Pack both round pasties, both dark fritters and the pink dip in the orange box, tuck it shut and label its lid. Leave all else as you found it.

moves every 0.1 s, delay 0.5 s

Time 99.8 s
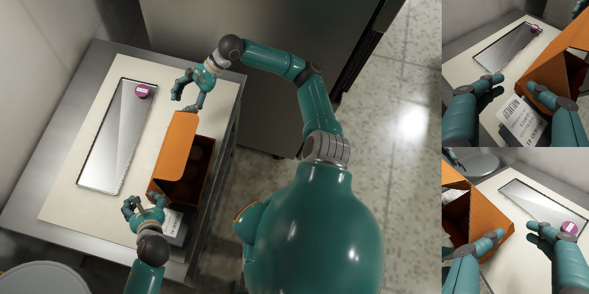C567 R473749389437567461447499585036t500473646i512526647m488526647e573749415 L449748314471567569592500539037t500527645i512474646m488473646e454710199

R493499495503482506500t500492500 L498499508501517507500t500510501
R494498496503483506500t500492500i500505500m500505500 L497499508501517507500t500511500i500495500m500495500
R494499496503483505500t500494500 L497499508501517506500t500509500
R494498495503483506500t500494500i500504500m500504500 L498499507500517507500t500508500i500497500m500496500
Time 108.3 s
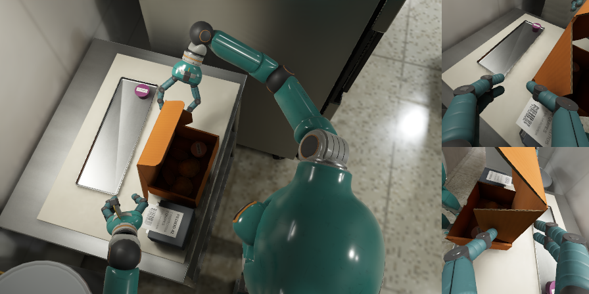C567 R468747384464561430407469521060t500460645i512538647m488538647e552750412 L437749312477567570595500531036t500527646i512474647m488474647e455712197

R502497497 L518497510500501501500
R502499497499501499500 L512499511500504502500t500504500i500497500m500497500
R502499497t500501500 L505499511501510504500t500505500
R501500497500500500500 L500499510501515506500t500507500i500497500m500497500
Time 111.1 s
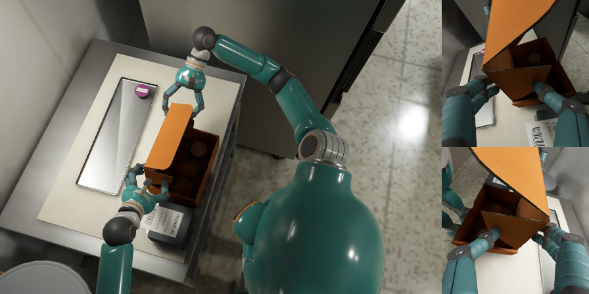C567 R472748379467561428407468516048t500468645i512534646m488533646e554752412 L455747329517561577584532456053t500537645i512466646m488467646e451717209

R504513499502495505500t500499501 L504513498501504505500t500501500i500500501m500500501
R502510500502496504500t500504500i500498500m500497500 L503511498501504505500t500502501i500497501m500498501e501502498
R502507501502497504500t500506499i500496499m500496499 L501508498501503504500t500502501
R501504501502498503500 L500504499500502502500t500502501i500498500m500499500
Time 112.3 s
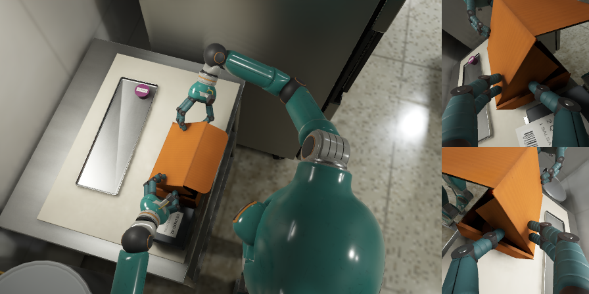C567 R480762376468562428414449495038t500474644i512528646m488530646e564762409 L463761326519562576566550443045t500531646i512470647m488469647e451724207

L500500501
Lt500499500
hold
hold
L499493496t500508499i500492500m500491500
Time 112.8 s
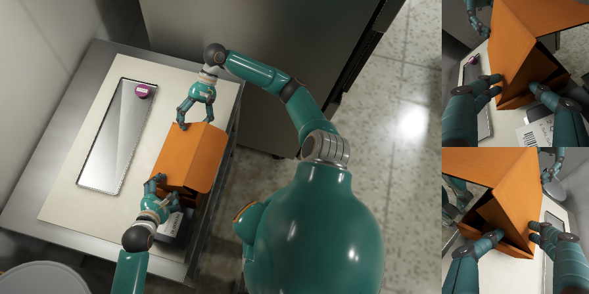C567 R480762376468562428414450495039t500473645i512528646m488530646e564762409 L463761326519562576566550443045t500532646i512470647m488469647e451724207

L499484491t500510499i500491500m500489499
L507474486500498501500t500511499m500491500
L516468483499497502500t500505500m500497500
L524466483499496502500t500500501
L530467487499496502500
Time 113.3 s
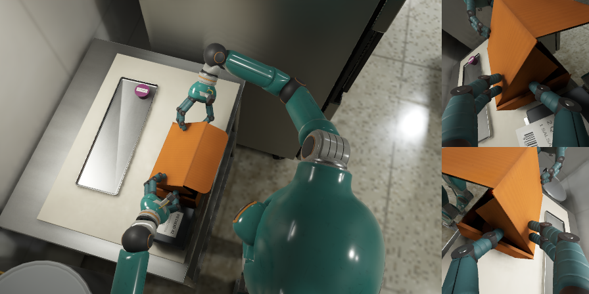C567 R480762376468562428414450495040t500472645i512528646m488530647e564762409 L463761326519562576566550443045t500532646i512470647m488470647e451724207

L533473501499499503500
L533480517500504503500t500499500e494481526
L528490532501508503500e490491540
L522500540501510502500e490501547
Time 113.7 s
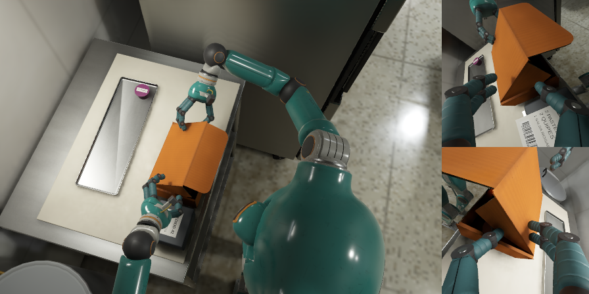C567 R480762376468562428414450495040t500472645i512528646m488530647e564762409 L466751321516563576566551445064t500542645i512462647m488460647e453717201

L519504542502511502500
L516505540502510502500
L512506532502508501500
Ri500501500 L509504522502505501500
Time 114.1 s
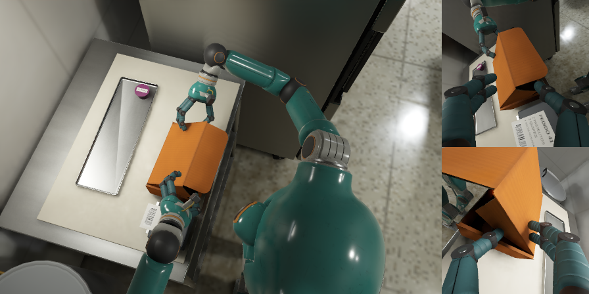C567 R480762376468562428414450495040t500472645i512528646m488530647e564762409 L480739321512563576565553445063t500541646i512461647m488461647e453706204

L504501510501502501500
L501499503
hold
hold
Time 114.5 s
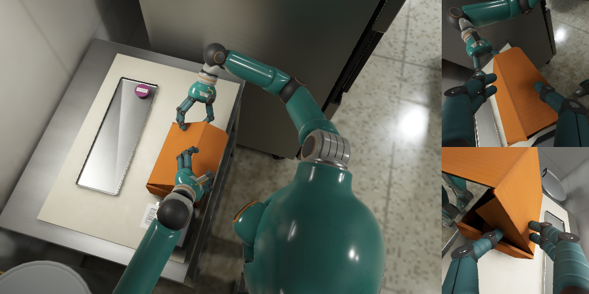C567 R480762376468562428414450495040t500472645i512529646m488530647e564762409 L489740338522563575554556437062t500540646i512461647m488461647e450708225

L497506501
L494511501
L493515501500499500500
L494516501500497500500
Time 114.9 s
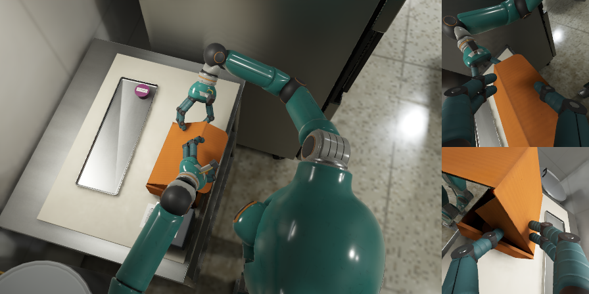C567 R480762376468562428414450495041t500472645i512529646m488530647e564762409 L491741344525562575550558436062t500540646i512461647m488461647e450710231

L493517501500496500500
L491515502500496500500e499505499
R500500500 L486514503500497500500
L484513504500497500500
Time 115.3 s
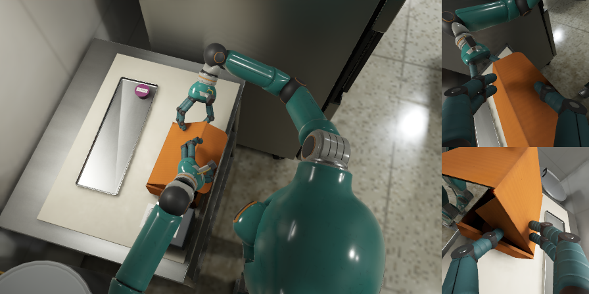C567 R480762376468562428414450495041t500472645i512529646m488531647e564762409 L490744345525562575551558436062t500540646i512461647m488461647e450711231

R500499501 L490515503
R501498503 L498518501
R502496506 L502519499
R503493509t500497500m500501500 L505517498
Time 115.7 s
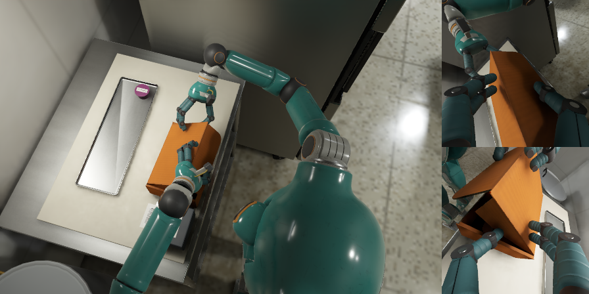C567 R480762376468562428414450495041t500472645i512529646m488530647e564762409 L486750345521562576554557439062t500540646i512461647m488461647e449715231

R503492511m500501500 L511510496
R502493509 L513505495
L509501498t500499500m500503500
L504500500500500500500
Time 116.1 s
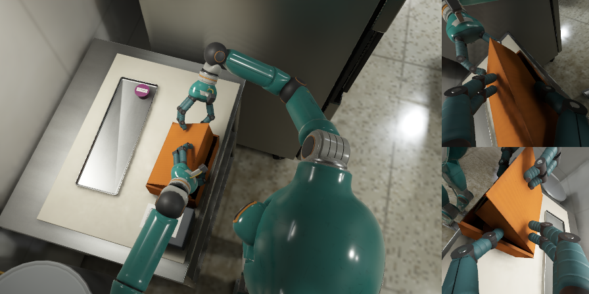C567 R481762377468562428414450495040t500472645i512529646m488529646e564762409 L483757346519562576556557440063t500541646i512461647m488461647e449719231

L501500500m500504500
R500500500t500501500i500499500m500499500 L500500500
R498498502t500504500i500496500m500495500 L503500499m500505500
R496496504t500501500i500500501m500499500 L507501498m500505499
